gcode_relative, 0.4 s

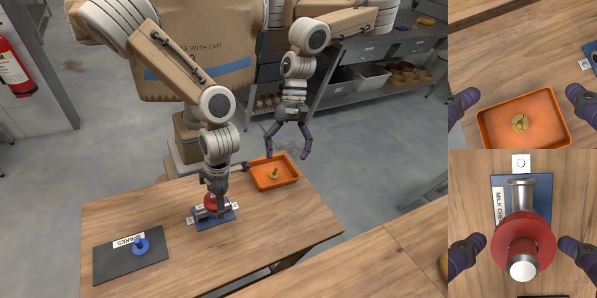R 443 -85 80, 0 0 -100, 100 -8 0, 67, tips 0 -42 146, 0 41 147. L 424 137 170, 51 -19 -84, -35 -94 0, 80, tips 0 49 146, 0 -48 147. Base. Camera 721 -211 627, -60 30 -74, 38 92 7

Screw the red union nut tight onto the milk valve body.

T1 G91 G1 X0.6 Y-1.1 Z0.1 A0.0 B0.0 C0.0 S56.9
T1 M100 (thumb) 0.0 5.2 0.0
T1 M100 (index) 0.0 -6.2 -0.2
T2 G91 G1 X0.0 Y0.0 Z0.0 A0.0 B0.0 C0.0 S80.6
